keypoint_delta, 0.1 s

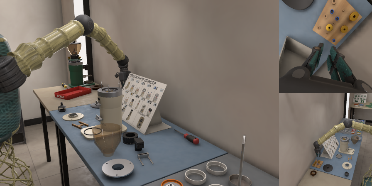R -94 487 1791, 13 98 -14, 69 1 73, 23. Base. Camera 594, 0 27 96, 100 1 0

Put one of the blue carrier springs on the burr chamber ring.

R512530515503499500504498500 B500500500
